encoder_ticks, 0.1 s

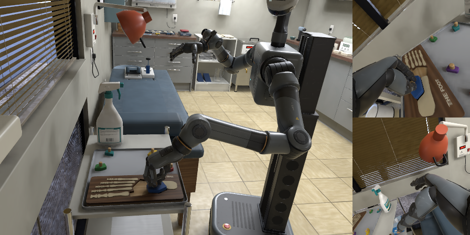R joints 25 57 -3 135 -122 60 -97, 479 -45 1130, 24 80 -54, 97 -18 17, 96, tips 17 -13 122, 29 106 124, 6 107 125, -18 107 121. L joints -15 52 24 104 43 -64 19, 466 615 868, 7 1 -100, -91 -42 -7, 1, tips 17 -37 123, 24 -55 125, 6 -55 125, -13 -42 57. Torso joints 610. Camera 333 1336 1414, 10 -91 -40, -99 -14 6
2332,2700,2011,3582,664,2728,942,96,17,-13,122,29,106,124,6,107,125,-18,107,121,1878,2634,2315,3230,2539,1324,2266,1,17,-37,123,24,-55,125,6,-55,125,-13,-42,57,610

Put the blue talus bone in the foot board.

2331,2700,2012,3582,664,2728,942,96,17,-13,122,29,106,124,6,107,125,-18,107,121,1876,2630,2313,3228,2535,1329,2265,0,18,-49,119,23,-49,122,6,-49,122,-13,-42,57,610
